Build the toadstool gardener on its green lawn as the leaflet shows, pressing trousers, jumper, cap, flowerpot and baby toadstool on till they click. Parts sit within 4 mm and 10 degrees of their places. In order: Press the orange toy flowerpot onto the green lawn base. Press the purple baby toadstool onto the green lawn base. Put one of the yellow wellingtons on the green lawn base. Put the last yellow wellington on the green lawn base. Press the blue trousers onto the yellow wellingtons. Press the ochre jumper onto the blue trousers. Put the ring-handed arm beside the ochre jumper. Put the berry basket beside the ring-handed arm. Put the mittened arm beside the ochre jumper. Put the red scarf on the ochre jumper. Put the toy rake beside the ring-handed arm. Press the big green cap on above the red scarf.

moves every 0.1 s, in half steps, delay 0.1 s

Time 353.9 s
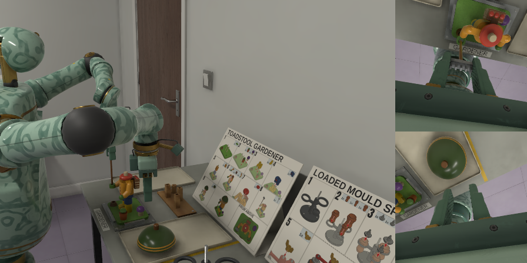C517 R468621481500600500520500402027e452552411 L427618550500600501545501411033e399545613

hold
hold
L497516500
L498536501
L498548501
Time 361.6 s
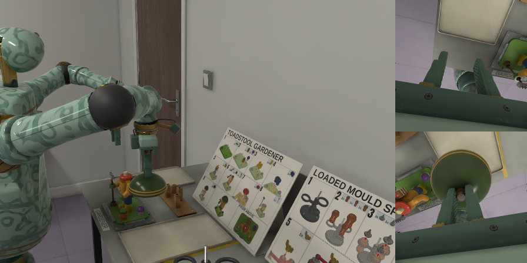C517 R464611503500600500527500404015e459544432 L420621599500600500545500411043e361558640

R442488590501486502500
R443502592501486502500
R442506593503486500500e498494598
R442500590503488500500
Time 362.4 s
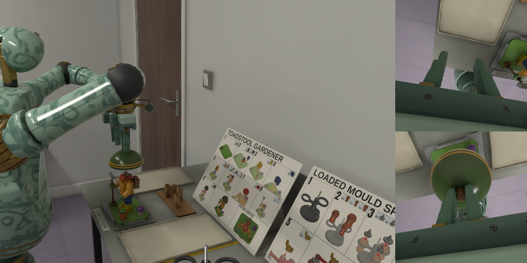C517 R442608539500600499544499410015e457539470 L420621599500600500545500411043e361558640

R496502505
hold
hold
R502512499502500499500
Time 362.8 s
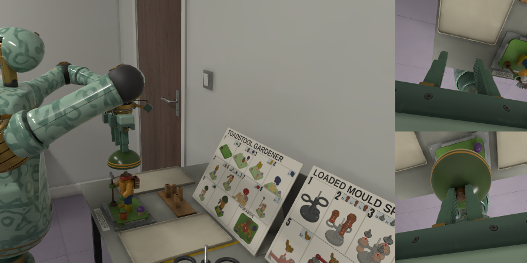C517 R440608541500600500545500411015e457540472 L420621599500600500545500411043e361558640

R504522499
R504524499
R500518500
R497516500
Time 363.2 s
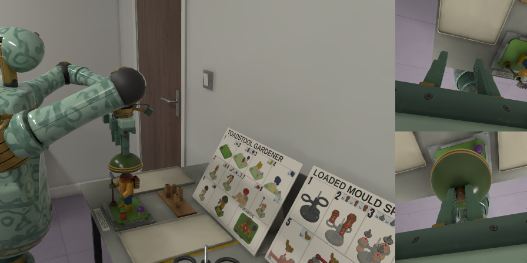C517 R441612541500600501545501411015e458542472 L420621599500600500545500411043e361558640

R499514498
R500510500
hold
hold
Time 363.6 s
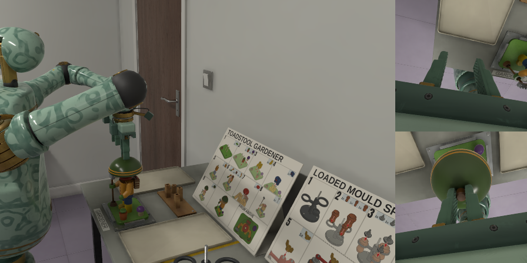C517 R441615541500600500545500411015e459544473 L420621599500600500545500411043e361558640

hold
hold
R500498500500500500510
R500498500500500500509
hold
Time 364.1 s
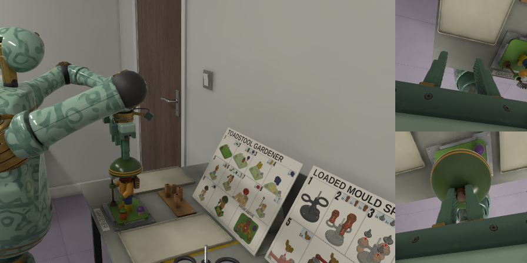C517 R441615542500600500545500411025e459544473 L420621599500600500545500411043e361558640

R499500498
hold
hold
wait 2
R500498500499500498476
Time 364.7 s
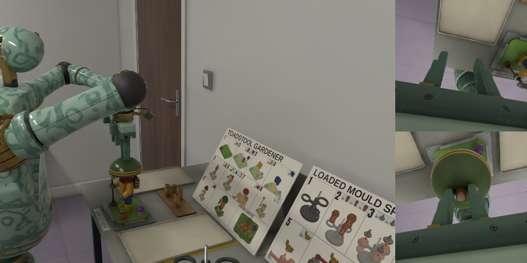C517 R441615541500600500545500411024e459544473 L420621599500600500545500411043e361558640

hold
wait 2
R499500498
R499508498
R500514500
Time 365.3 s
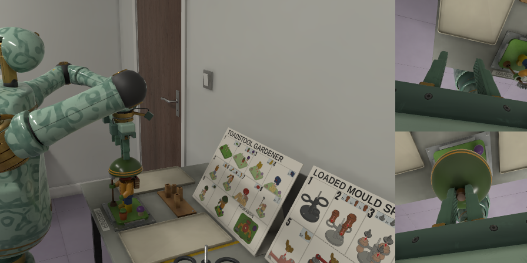C517 R441615542501600500545500411015e458543473 L420621599500600500545500411043e361558640

R500514500
R500514500
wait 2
R499502498
R499492498
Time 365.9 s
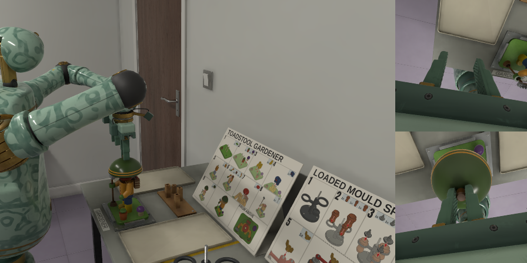C517 R441616542501600500545500411015e459544473 L420621599500600500545500411043e361558640

R499490498
hold
hold
hold
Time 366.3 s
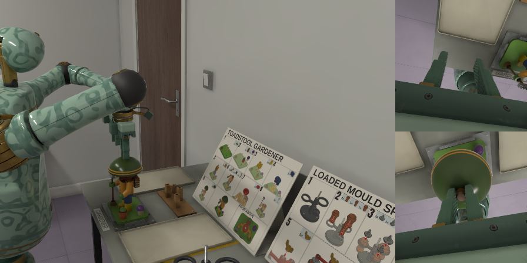C517 R441615541501600500545500411015e458543473 L420621599500600500545500411043e361558640

hold
hold
R500502500
R500506500502500499510
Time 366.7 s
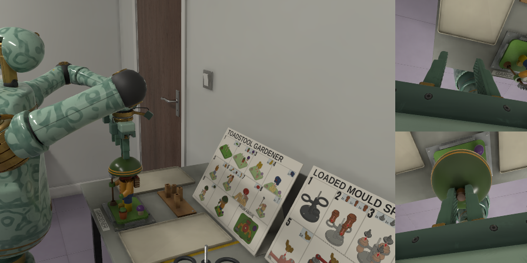C517 R441615541501600500545500411015e458543473 L420621599500600500545500411043e361558640

hold
R499500498
hold
hold
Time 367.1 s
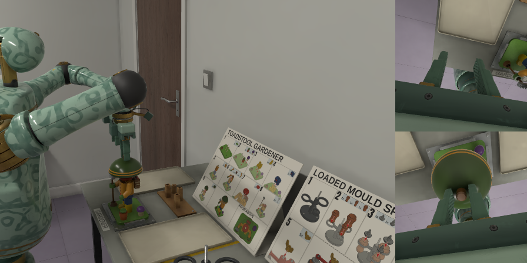C517 R441616541501600501545500411025e459544473 L420621599500600500545500411043e361558640

hold
R499476498500500500518
R501454494500500500539
R510446470
R520454440500500500519
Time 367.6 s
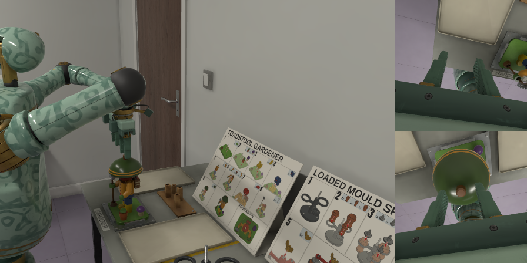C517 R441610541501600501545500411064e458540469 L420621599500600500545500411043e361558640

R531466417
R532476412498500501508
R527482425
R518488447
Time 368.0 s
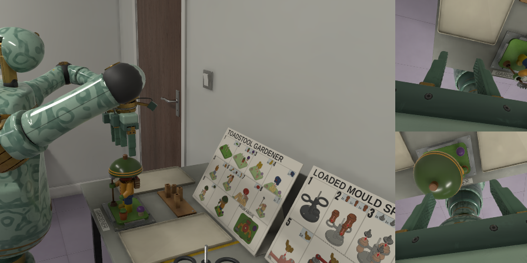C517 R447604526501600501545501411088e458537455 L420621599500600500545500411043e361558640

R510494473
hold
R500500497
R499500498500500500500
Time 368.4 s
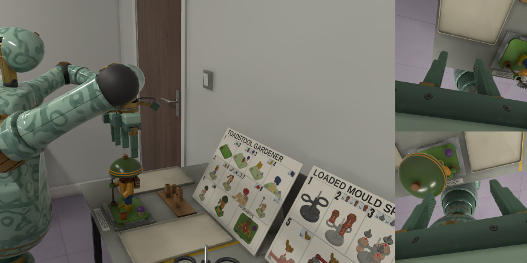C517 R449602519501600500545500411088e458537448 L420621599500600500545500411043e361558640

hold
hold
hold
hold
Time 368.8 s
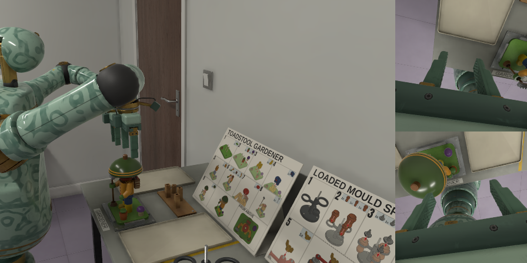C517 R449602519501600501545500411088e458537448 L420621599500600500545500411043e361558640

hold
hold
hold
hold
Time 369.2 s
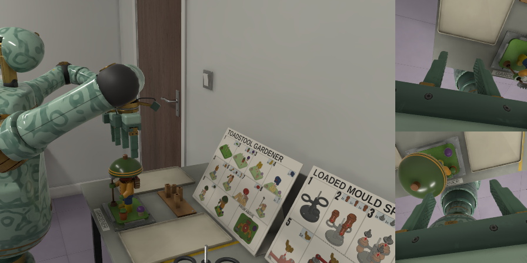C517 R449602519501600500545500411088e458537448 L420621599500600500545500411043e361558640

hold
hold
hold
hold
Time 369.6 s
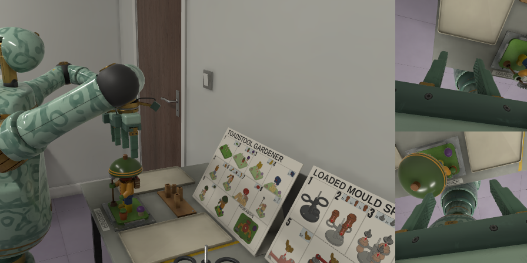C517 R449602519501600500545500411088e458537448 L420621599500600500545500411043e361558640

done
